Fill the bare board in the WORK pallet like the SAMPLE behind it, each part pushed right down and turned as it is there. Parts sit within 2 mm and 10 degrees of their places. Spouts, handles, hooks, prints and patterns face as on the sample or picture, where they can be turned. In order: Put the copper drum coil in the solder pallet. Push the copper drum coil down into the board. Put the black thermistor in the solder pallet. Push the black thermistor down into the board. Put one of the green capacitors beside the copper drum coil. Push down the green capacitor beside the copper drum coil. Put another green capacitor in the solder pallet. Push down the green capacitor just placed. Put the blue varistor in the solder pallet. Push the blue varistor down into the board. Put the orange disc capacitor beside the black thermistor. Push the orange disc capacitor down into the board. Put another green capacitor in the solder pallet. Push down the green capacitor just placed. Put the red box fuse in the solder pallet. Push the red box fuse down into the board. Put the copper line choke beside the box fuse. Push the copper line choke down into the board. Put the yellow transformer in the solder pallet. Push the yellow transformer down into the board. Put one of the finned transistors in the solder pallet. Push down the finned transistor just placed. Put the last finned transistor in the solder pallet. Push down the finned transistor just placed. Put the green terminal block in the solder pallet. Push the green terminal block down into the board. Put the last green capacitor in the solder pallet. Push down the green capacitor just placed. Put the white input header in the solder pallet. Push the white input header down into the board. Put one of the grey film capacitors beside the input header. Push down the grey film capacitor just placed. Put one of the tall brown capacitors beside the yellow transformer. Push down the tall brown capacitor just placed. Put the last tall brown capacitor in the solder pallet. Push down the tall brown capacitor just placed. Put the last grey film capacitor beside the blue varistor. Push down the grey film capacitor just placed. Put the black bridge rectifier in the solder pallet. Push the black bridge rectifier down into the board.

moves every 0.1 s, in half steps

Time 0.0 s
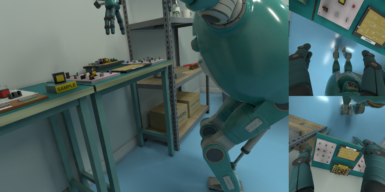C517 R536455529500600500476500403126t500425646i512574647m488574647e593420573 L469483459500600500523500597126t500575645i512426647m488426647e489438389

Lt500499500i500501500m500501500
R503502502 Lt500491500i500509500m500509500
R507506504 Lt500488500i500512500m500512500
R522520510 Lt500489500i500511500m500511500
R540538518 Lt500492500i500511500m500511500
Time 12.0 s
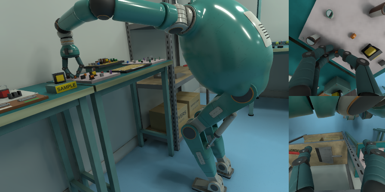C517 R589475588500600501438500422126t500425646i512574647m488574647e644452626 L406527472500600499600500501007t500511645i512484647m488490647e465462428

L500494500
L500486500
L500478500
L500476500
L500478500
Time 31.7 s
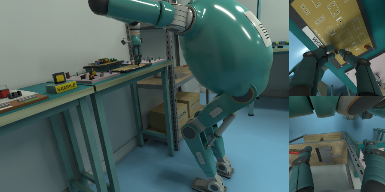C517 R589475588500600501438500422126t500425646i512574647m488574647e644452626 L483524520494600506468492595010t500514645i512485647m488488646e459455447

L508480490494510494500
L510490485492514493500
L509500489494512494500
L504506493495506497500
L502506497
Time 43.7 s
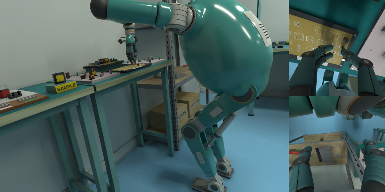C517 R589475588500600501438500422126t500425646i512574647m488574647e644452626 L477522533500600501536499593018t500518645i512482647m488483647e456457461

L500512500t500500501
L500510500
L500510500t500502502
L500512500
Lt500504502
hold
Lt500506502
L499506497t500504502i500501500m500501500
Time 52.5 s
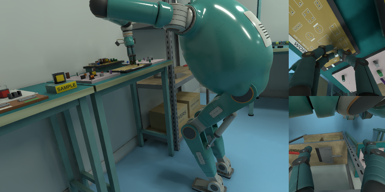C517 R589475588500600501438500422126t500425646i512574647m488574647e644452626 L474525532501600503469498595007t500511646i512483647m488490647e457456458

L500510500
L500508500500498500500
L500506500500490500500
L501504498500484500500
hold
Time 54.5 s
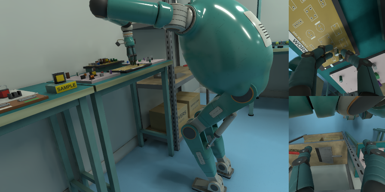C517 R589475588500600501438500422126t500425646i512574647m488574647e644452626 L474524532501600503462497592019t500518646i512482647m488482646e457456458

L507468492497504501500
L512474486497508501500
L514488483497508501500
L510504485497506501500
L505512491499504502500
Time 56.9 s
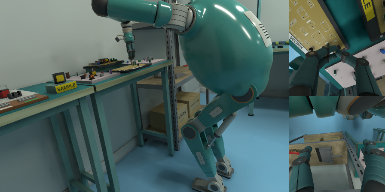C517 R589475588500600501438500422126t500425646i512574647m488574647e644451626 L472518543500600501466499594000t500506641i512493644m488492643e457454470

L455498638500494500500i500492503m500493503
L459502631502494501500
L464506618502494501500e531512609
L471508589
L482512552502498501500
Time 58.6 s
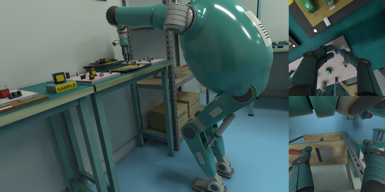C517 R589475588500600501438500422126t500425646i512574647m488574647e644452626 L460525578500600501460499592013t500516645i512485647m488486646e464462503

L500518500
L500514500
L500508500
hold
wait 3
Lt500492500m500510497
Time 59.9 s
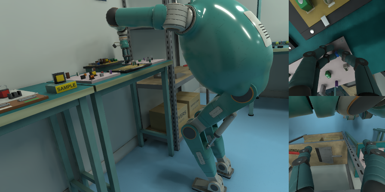C517 R589475588500600501438500422126t500425646i512574647m488574647e644452626 L460528578500600501461499592003t500510645i512485647m488494644e463463503

Lt500491497m500510495
Lt500489497
Lt500489496
hold
hold
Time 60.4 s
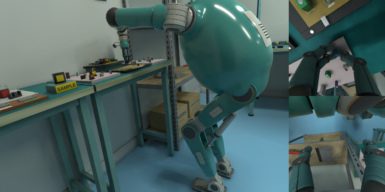C517 R589475588500600501438500422126t500425646i512574647m488574647e644452626 L460527578500600501460499592001t500507646i512485647m488493644e463463503

L500490500
L501478498500502500500
L500466491
L501458478
L503458449500502500500
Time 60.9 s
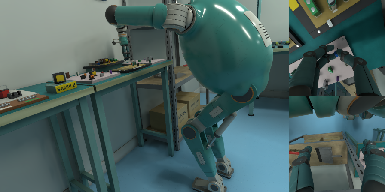C517 R589475588500600501438500422126t500425646i512574647m488574647e644452626 L460521576500600501461499592001t500507645i512485647m488493644e463460500

L505466418500506500500
L505480388500508500500
L506492375500508500500
L508498370498506499500e488486374
L508500370498508499500e499488371
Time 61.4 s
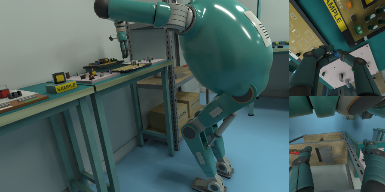C517 R589475588500600500438500422126t500425646i512574647m488574647e644452626 L462516547499600502467498594001t500507645i512485647m488493644e457455471

L508500367498508499500e508494370
L507500369498508499500e519498371
L507502369498508499500e531502371
L507504371498508499500e543502373
L507512385498506499500
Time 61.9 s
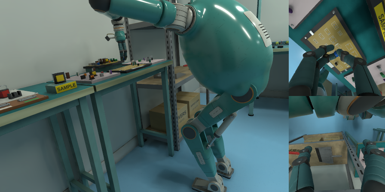C517 R589475588500600500438500422126t500425646i512574647m488574647e644452626 L464516511500600502474498597001t500507645i512485647m488493644e464454435

L505520404498506499500
L503526437
L502526467
L501522489
L499516497
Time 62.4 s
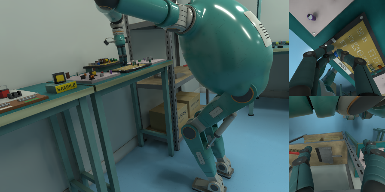C517 R589475588500600500438500422126t500425646i512574647m488574647e644452626 L465522496500600501477499597001t500507645i512485647m488493644e471456421

hold
L500502500
hold
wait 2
L500506500503502502500
L500510500505502503500
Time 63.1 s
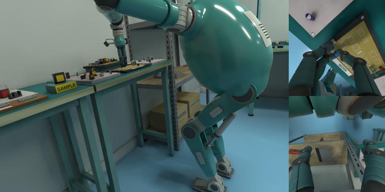C517 R589475588500600501438500422126t500425646i512574647m488574647e644452626 L465524496500600502477498597001t500507645i512485647m488493644e471456421

L500508500
hold
hold
hold
L500500500498500499500
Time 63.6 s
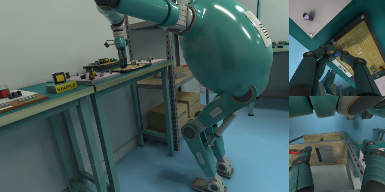C517 R589475588500600501438500422126t500425646i512574647m488574647e644452626 L465525496499600503477497597001t500507645i512485647m488493644e472456420

L500500500497500498500
hold
hold
hold
L500504500
L500508500
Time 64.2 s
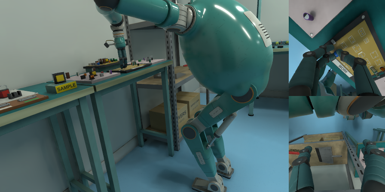C517 R589475588500600501438500422126t500425646i512574647m488574647e644452626 L465525496500600502477498597001t500507645i512485647m488493644e471456421

L500508500
L500506500
L501506498500488500500
L501504498500480500500
L499502497500484500500
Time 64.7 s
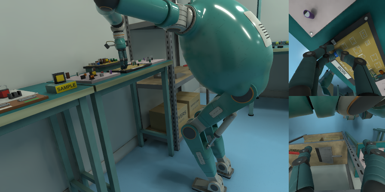C517 R589475588500600501438500422126t500425646i512574647m488574647e644452626 L465526496499600502470498595000t500507645i512485647m488493644e471456421

hold
L500502500
hold
hold
Lt500501499m500505498
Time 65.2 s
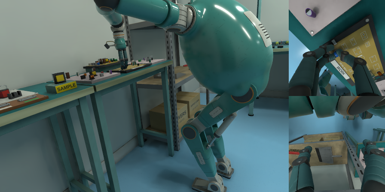C517 R589475588500600501438500422126t500425646i512574647m488574647e644452626 L465526496499600502467498595000t500507645i512485647m488493644e471457421

Lt500501500m500502500
Li500499500m500499500
L500500500t500501500i500497500m500498500
Lt500502500i500496500m500496500
Li500498500
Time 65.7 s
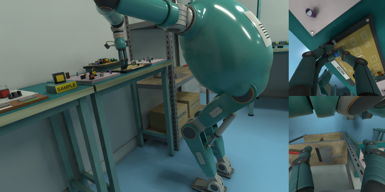C517 R589475588500600501438500422126t500425646i512574647m488574647e644452626 L465526496499600502468498595005t500510646i512483647m488491644e471457421

Li500502500
Lt500505500i500504500m500498501
Li500503500
L500496500m500498502
L500490500
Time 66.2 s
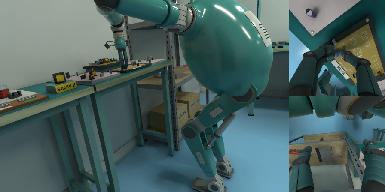C517 R589475588500600501438500422126t500425646i512574647m488574647e644452626 L465526496499600502468498595012t500515646i512485647m488487646e471456421

L501478498500502500500
L503472495500504500500m500499501
L508476490498508499500m500499500
L512486486498512499500
L510496487500512500500
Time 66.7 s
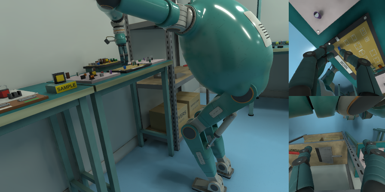C517 R589475588500600501438500422126t500425646i512574647m488574647e644452626 L467521493500600501474499597012t500515646i512485647m488486646e473456419

L506504490500508500500
L503506495
L501506498
L500508500
L500510500
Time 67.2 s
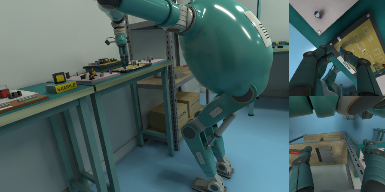C517 R589475588500600501438500422126t500425646i512574647m488574647e644452626 L467522492500600501477499597012t500515645i512485647m488486646e474456418

L499510502
L501512503
L501512503
L500512500
L499512497
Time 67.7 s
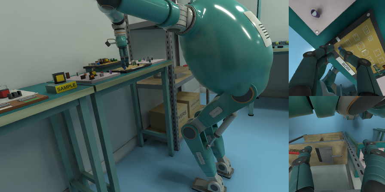C517 R589475588500600501438500422126t500425646i512574647m488574647e644452626 L467524493499600502477498597012t500515645i512485647m488486646e473456418

Lt500501500
hold
Lt500501501
hold
hold
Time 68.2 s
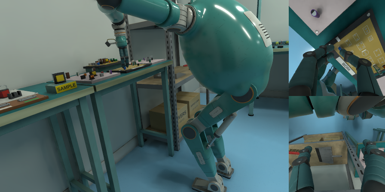C517 R589475588500600500438500422126t500425646i512574647m488574647e644452626 L467524493499600502477498597013t500516645i512485647m488486646e473456418

L501506498
L500506500
L500506500
hold
hold
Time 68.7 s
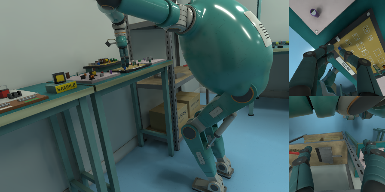C517 R589475588500600501438500422126t500425646i512574647m488574647e644452626 L468524494499600502477498597012t500515645i512485647m488486646e473456418

L499496497t500502501
L495486497
L476480494
L456478492498496499500
L425484486500492500500t500499499
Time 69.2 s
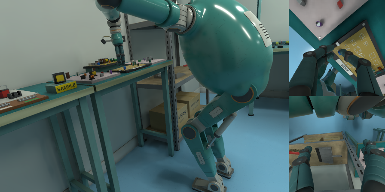C517 R589475588500600501438500422126t500425646i512574647m488574647e644452626 L461520492500600501475499597014t500517646i512485647m488486646e474456418

L400492483500492500500
L388498479500490500500
L384498479499490502500
L380500477499488502500
L385500477499490502500e478500531
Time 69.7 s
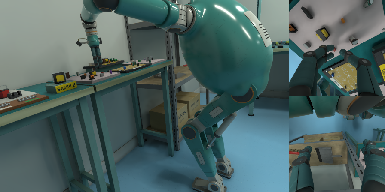C517 R589475588500600501438500422126t500425646i512574647m488574647e644452626 L430519486500600501465500594013t500516645i512485647m488486646e471457422

L395504478499490502500
L410504484501492503500
L441512490500494500500
L471514495
L489514499
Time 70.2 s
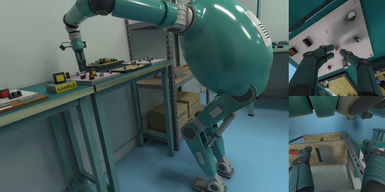C517 R589475588500600501438500422126t500425646i512574647m488574647e644452626 L414521483501600501461500592013t500516645i512486647m488486646e466458429

L498510499
L500506500
hold
hold
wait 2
L500506500
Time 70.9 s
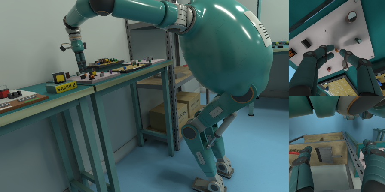C517 R589475588500600501438500422126t500425646i512574647m488574647e644452626 L413523482500600500461500592013t500516645i512486647m488486646e465459429

L500512500501500503500
L500518500
L500518500
L500516500
L500512500
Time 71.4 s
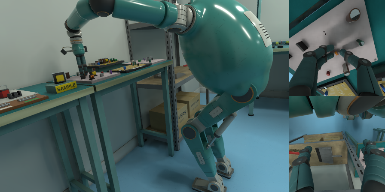C517 R589475588500600501438500422126t500425646i512574647m488574647e644452626 L413527482499600501461499592013t500516645i512485647m488486646e465459429

hold
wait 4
Lt500491499m500509498
hold
Lt500491499m500509498
Lm500507497
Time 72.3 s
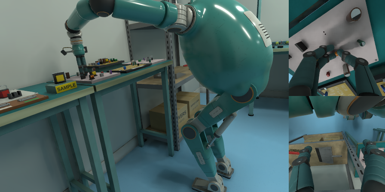C517 R589475588500600501438500422126t500425646i512574647m488574647e644452626 L413528482499600501461499592003t500509645i512485647m488492645e465459429

Lt500494498m500510496
Lt500492497m500510495
Lt500490496m500510495
Lt500489495m500510495
hold
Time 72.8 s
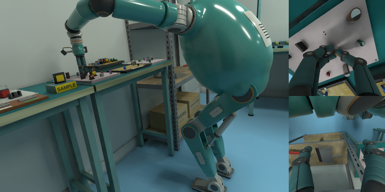C517 R589475588500600501438500422126t500425646i512574647m488574647e644452626 L413528482499600501461499592000t500506645i512485647m488492645e465459429

Lt500490494m500510495
hold
hold
L500490500
L502478501
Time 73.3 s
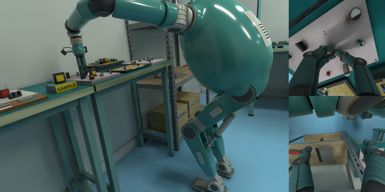C517 R589475588500600501438500422126t500425646i512574647m488574647e644452626 L413527482499600501461499592000t500505643i512485647m488491645e465459429

L507468504
L519464511500502500500
L550466525498504499500
L581474540498508499500
L606488552500510500500
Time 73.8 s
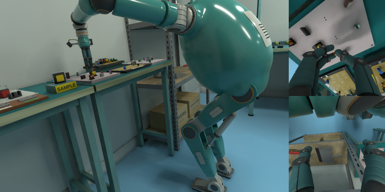C517 R589475588500600501438500422126t500425646i512574647m488574647e644452626 L423519488499600500464499593000t500505643i512485647m488491645e467457427

L623496559501510498500
L627500564501510498500
L629500565501510498500e491490520
L629502565501510498500e484486537
L625502563501510498500
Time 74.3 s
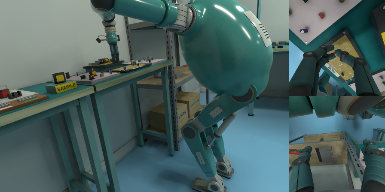C517 R589475588500600501438500422126t500425646i512574647m488574647e644451626 L457518505499600501472499596000t500504643i512486647m488491645e466455430

L611508555499508497500
L595514548499506497500
L562518532501504498500
L532522516501504498500
L512520507
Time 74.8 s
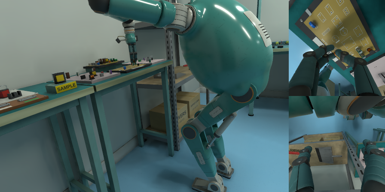C517 R589475588500600501438500422126t500425646i512574647m488574647e644451626 L478521515499600501477499597000t500504643i512486647m488491645e461455443

L503514502
hold
L498502499
hold
hold
L500500500
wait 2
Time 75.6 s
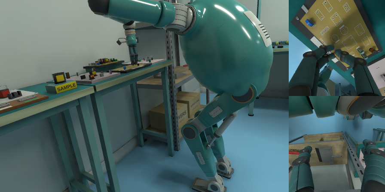C517 R589475588500600501438500422126t500425646i512574647m488574647e644452626 L479524515500600501478499598000t500504643i512486647m488491645e460456443

L500506500
L500510500
hold
L500502500
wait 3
L502500501
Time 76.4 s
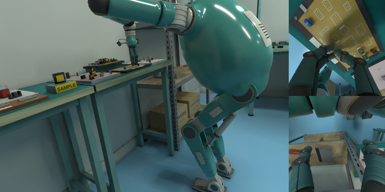C517 R589475588500600501438500422126t500425646i512574647m488574647e644452626 L479525515500600501478499598000t500504643i512486647m488491645e460456443

hold
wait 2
L500502500
L500506500
L500508500e501496503
L500508500498498499500
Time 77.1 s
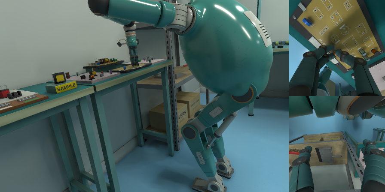C517 R589475588500600501438500422126t500425646i512574647m488574647e644452626 L479526516500600501478499598000t500504643i512486647m488491645e460456444

L500504500500488500500
L500502500500480500500
L500502500500486500500
L500502500500494500500
hold
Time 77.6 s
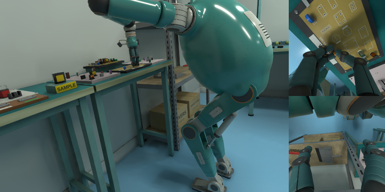C517 R589475588500600501438500422126t500425646i512574647m488574647e644452626 L479526515500600501469499595000t500504643i512486647m488491645e460456444

hold
Lt500501500m500504499
L498500499t500501500m500501500
Lt500501500i500498500m500499500
Lt500501500i500497500m500497500
